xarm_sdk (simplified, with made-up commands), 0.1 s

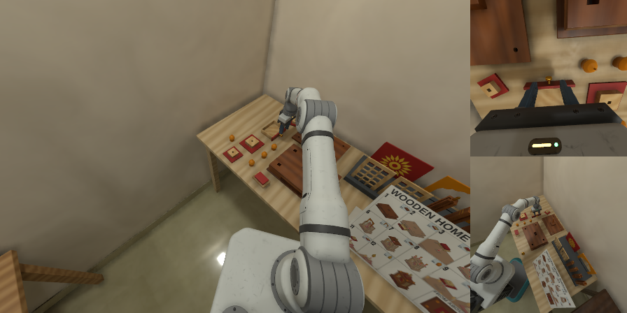R 782 95 71, 0 0 -100, -85 52 0, 45. Base. Camera -5 169 819, 57 15 -81, 26 -97 0
arm.set_servo_cartesian([782.2, 95.1, 70.7, 179.9, 0.0, -121.3])
arm.set_gripper_position(349)
base.move(0.0, 0.0, 0.0)

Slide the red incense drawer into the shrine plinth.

arm.set_servo_cartesian([782.2, 96.1, 63.4, 179.9, 0.0, -121.8])
